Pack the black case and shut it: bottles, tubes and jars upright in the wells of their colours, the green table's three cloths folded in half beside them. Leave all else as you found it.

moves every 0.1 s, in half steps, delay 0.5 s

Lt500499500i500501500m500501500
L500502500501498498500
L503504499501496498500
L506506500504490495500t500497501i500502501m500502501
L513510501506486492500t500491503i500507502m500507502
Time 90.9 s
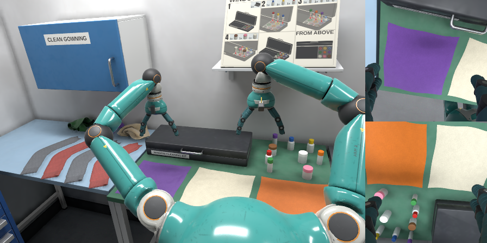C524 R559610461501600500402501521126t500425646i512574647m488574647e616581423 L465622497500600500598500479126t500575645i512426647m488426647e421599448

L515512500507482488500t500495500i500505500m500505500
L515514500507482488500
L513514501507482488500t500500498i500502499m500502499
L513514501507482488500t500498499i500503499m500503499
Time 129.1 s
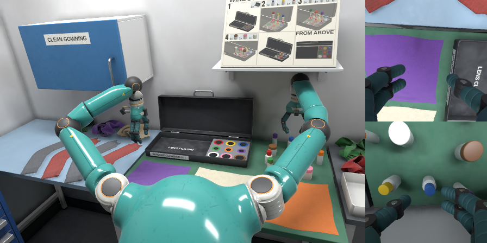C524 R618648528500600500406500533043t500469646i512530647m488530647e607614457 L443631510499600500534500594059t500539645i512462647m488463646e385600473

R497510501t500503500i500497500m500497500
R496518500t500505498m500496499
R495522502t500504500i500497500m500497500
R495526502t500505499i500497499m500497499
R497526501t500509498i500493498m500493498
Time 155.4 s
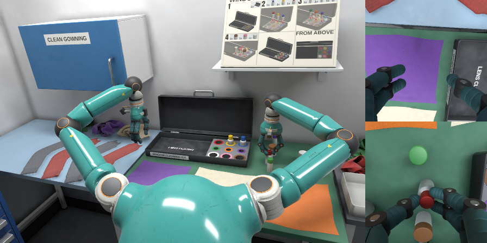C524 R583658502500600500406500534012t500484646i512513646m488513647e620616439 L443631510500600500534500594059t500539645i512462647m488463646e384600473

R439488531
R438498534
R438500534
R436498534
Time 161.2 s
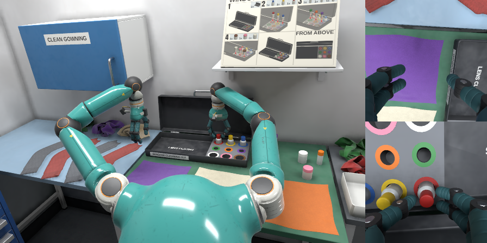C524 R532655545500600500406500533028t500477646i512522646m488522647e567614481 L443631510500600500534500594059t500539645i512462647m488463646e384600473

R579500473t500497500i500503500m500502500e570500469
R578500470
R578500470t500497500i500502500m500502500
R580500471
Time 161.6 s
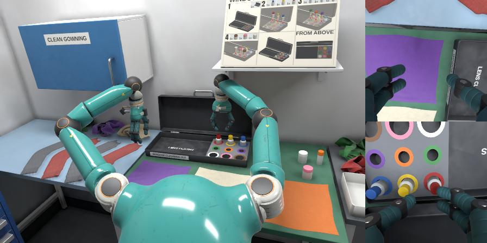C524 R538646543500600500406500534031t500476646i512523646m488523647e571610479 L443631510500600500534500594059t500539645i512462647m488463646e384600473

R579500473t500498500i500502500m500503499
R579498473i500502500
R579500477t500498500i500502500e542500463
R579502492t500499500e526498474
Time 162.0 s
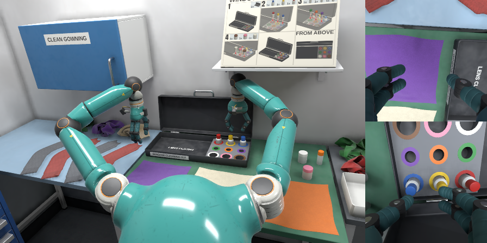C524 R556646537500600500406500534036t500473646i512526646m488526647e587610472 L443632510500600500534500594059t500539645i512462647m488463646e384600473

R579502509501500498500
R577504528
R572506539
R558510538
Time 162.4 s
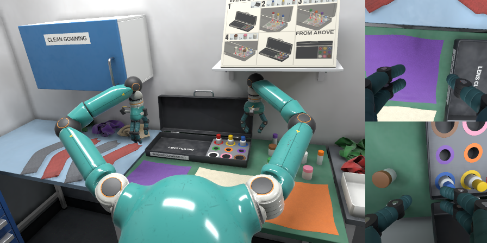C524 R573646531499600500406499534040t500471646i512528647m488528646e599612464 L443631510500600500534500594059t500539645i512462647m488463646e384600473

R542512529
R523514516
R508514506
hold
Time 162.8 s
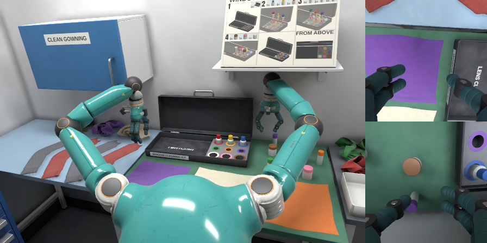C524 R591646532500600500406500534042t500470646i512529647m488529646e602612462 L443631510500600500534500594059t500539645i512462647m488463646e385600473

R500502500
hold
hold
R500504500
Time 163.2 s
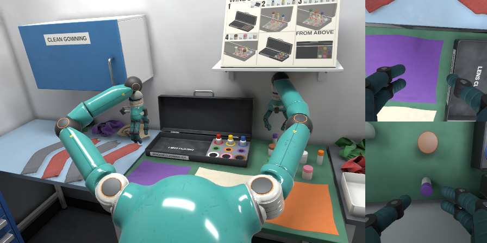C524 R601648539500600500406500534042t500470646i512529647m488529646e596613467 L443631510500600500534500594059t500539645i512462647m488463646e385600473

R498510499t500501500
R498518499t500504499i500497500m500498500
R498524499t500503500
R500526500t500503500i500498500
R500526500t500506499i500496499m500496500
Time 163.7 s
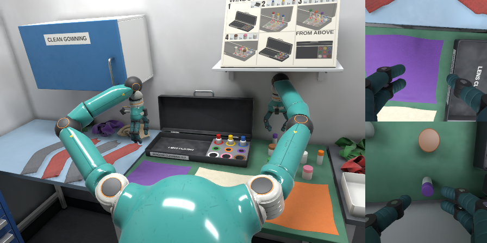C524 R601650539500600500406500534042t500470646i512529647m488529646e597614467 L443631510500600500534500594059t500539645i512462647m488463646e385600473

R500520500t500501500i500499500m500500501
R500516500t500504499i500497500m500497500
R500510500t500499500i500499500m500498500
R500504500t500502500i500498500
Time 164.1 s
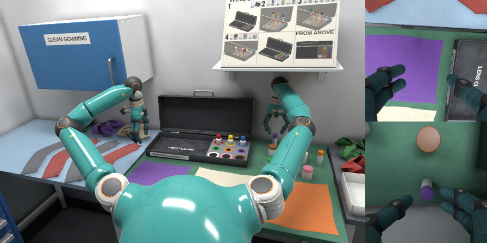C524 R600654539500600500406500534038t500472645i512527647m488528646e599616466 L443631510500600500534500594059t500539645i512462647m488463646e385600473

R500502500t500499501i500500501
hold
hold
hold
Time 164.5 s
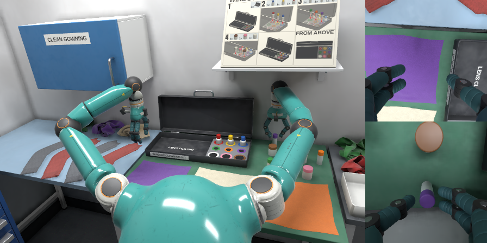C524 R600658539500600500406500533032t500476645i512525646m488525647e601618466 L443631510500600500534500594059t500539645i512462647m488463646e385600473

Rt500505500i500494499m500495500
hold
Rt500506500i500494500
Rt500505500i500495500m500495500
Rt500505500i500495500m500495500
Rt500505500i500494500m500495500
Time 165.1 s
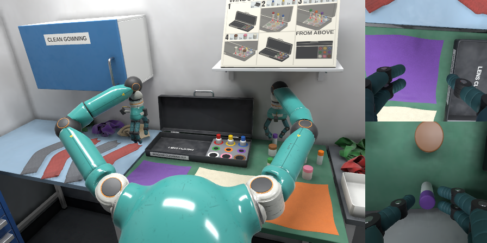C524 R600659539500600500406500533030t500476646i512523647m488523646e601618465 L443631510500600500534500594059t500539645i512462647m488463646e385600473

Rt500501500i500495500m500495500
Rt500503498i500498499m500498499
Rt500507497i500497498m500497498
Rt500511496i500495498m500495498
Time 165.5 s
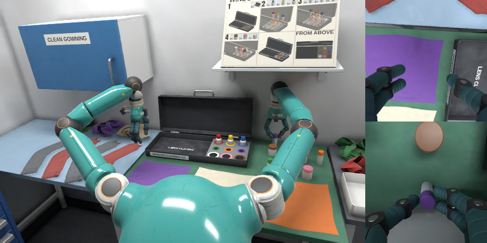C524 R600659539500600500406500533018t500482646i512517647m488518646e601618465 L443631510500600500534500594059t500539645i512462647m488463646e385600473

Ri500494498m500494498
Rm500493498
Rt500508497i500493497
hold
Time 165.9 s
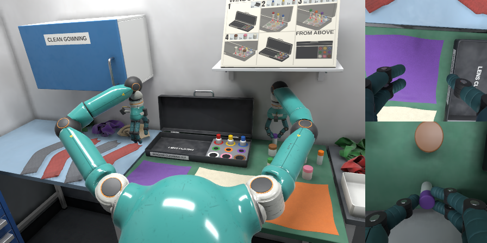C524 R600659539500600500406500533015t500484646i512515647m488516647e601618465 L443631510500600500534500594059t500539645i512462647m488463646e385600473

hold
R500490500
R500478500
R500458500
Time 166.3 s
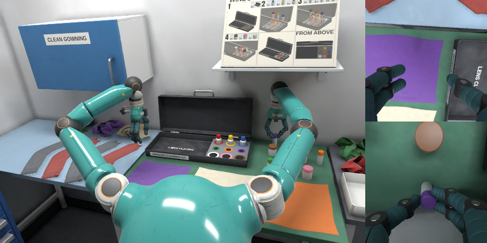C524 R600659539500600500406500533014t500485645i512515647m488516647e601618465 L443631510500600500534500594059t500539645i512462647m488463646e385600473

R497444497e481468505
R483446484
R471458470
R463478460
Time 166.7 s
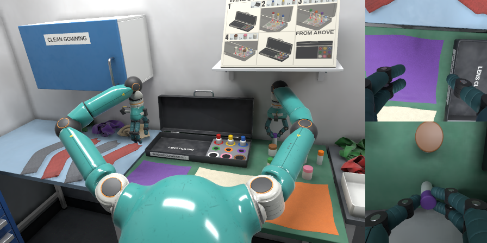C524 R601656539500600500406500534013t500485645i512515646m488516647e600617466 L443631510500600500534500594059t500539645i512462647m488463646e385600473

R458492456
R453498456
R447496460
R443498470
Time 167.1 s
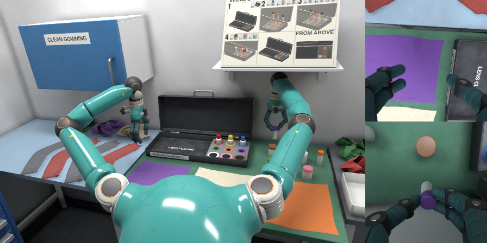C524 R598646536500600500406500534013t500485645i512515646m488516647e598612465 L443631510500600500534500594059t500539645i512462647m488463646e385600473

R438498482e496490500
R435500490
R433500493
R435500494
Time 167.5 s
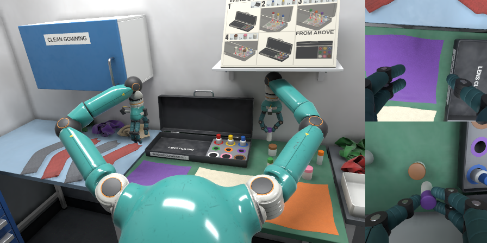C524 R587644526501600501406500534013t500485645i512515646m488516647e606612458 L443631510500600500534500594059t500539645i512462647m488463646e385600473

R435500494
R435502494499500502500
R437506495
R456518497
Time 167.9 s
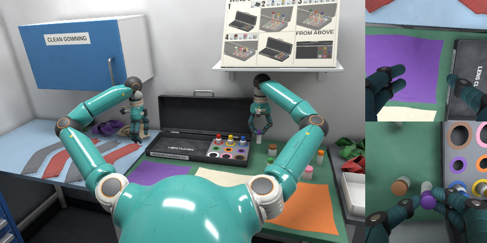C524 R575644523501600500406500534013t500485645i512515646m488516647e605610458 L443631510500600500534500594059t500539645i512462647m488463646e385600473

R479526498
R494524500e502502501
R500516500
R500508500
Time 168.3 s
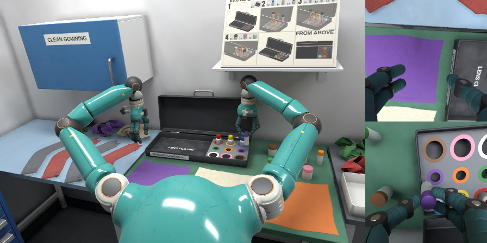C524 R560644521500600500406500534013t500485645i512515646m488516646e601610462 L443631510500600500534500594059t500539645i512462647m488463646e385600473

hold
hold
hold
hold
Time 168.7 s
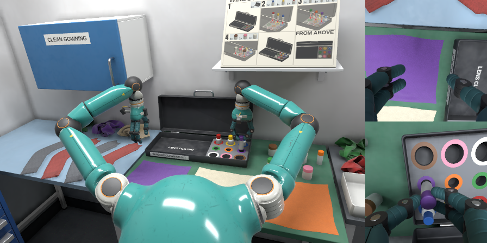C524 R556649521500600500406500534013t500485645i512515646m488516646e600611463 L443631510500600500534500594059t500539645i512462647m488463646e385600473

R503500499504500502500
R505504498506500502500
R505506498503500503500
R503508499501500503500
R500512500
R500514500
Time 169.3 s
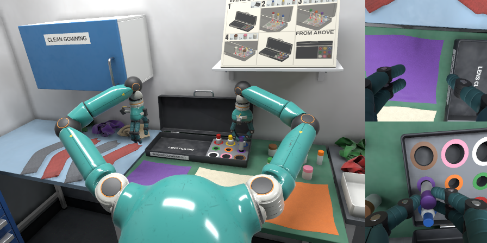C524 R556650521500600500406500534013t500485645i512515646m488516646e600611463 L443631510500600500534500594059t500539645i512462647m488463646e384600473

R500514500
R500516500
R500516500
R500516500
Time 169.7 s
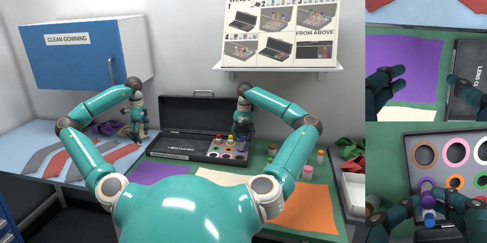C524 R556651521498600503406497534013t500485645i512515646m488516646e603612462 L443631510500600500534500594059t500539645i512462647m488463646e384600473

R500514500
R500510500
hold
hold
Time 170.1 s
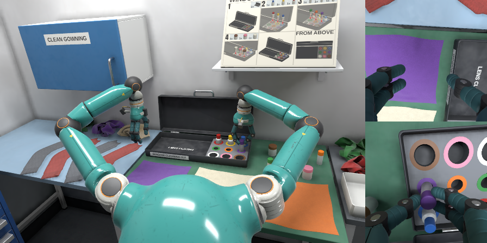C524 R556654521498600503406497533013t500485645i512515646m488516646e603614462 L443631510500600500534500594059t500539645i512462647m488463646e384600473

hold
Rt500504499i500497499m500496499
Rt500501500i500499500m500499500
Rt500499500i500501500m500502500
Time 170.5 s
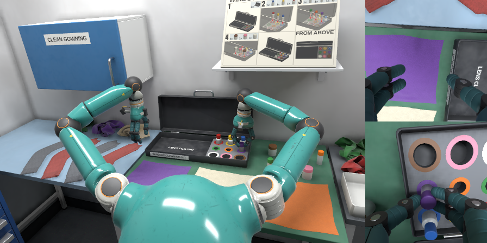C524 R556657521498600503406497534013t500485645i512515646m488516646e604615462 L443631510500600500534500594059t500539645i512462647m488463646e384600473

Rt500497500i500503500m500503500
Rt500496500i500504500m500504500
Rt500493500i500507500m500506500
Ri500505500m500504500
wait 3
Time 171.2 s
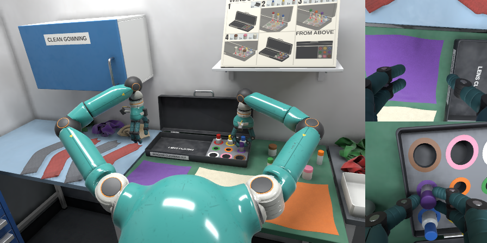C524 R556657521498600503406497534020t500482646i512518647m488519647e604615461 L443631510500600500534500594059t500539645i512462647m488463646e384600473

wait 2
R500488500
R503474499
R510454496
R525442491t500499500i500501500m500501500
R548458484
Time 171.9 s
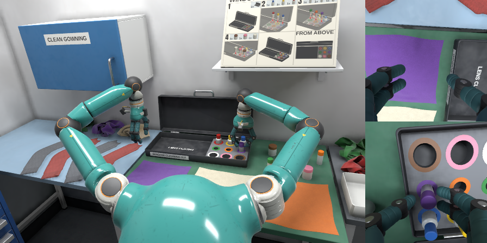C524 R556657521498600503406497534030t500476646i512523647m488523647e604615461 L443631510500600500534500594059t500539645i512462647m488463646e384600473

R569484475t500498500i500502500m500501500e535494458
R581500473499500497500e540498452
R579502473t500498500m500502500
R577502472i500501500
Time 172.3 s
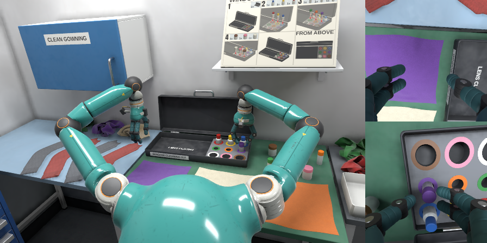C524 R557652520498600503406497534030t500476646i512523647m488523647e603613461 L443631510500600500534500594059t500539645i512462647m488463646e384600473

R579502473498500499500i500501500
R581500473t500499500i500501500
R579502473t500499500i500502500m500501500
R579502473
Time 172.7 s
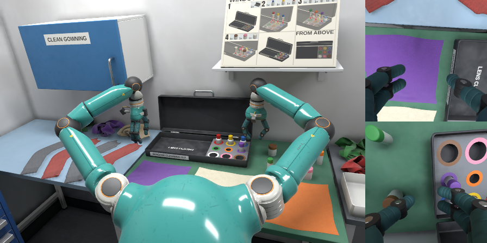C524 R571646516498600503406497534033t500475646i512524647m488524647e610611453 L443631510500600500534500594059t500539645i512462647m488463646e384600473

R579500473499500497500t500498500m500502500
R579500473i500501500
R578500474498500499500i500501500
R579502473498500499500i500501500
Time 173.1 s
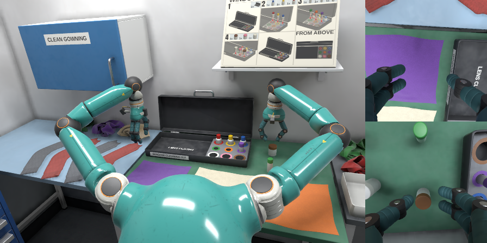C524 R591646509498600502406498533035t500473646i512526647m488526647e619614440 L443632510500600500534500594059t500539645i512462647m488463646e384600473

R577502472t500499500i500502500m500501500
R579502473
R576502474t500498500m500502500
R563504479499500497500
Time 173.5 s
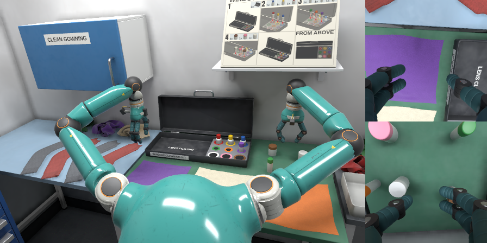C524 R607646504499600501406499533039t500472646i512527647m488527647e622615434 L443631510500600500534500594059t500539645i512462647m488463646e384600473

R547508485
R525512491
R508514497
R500510500
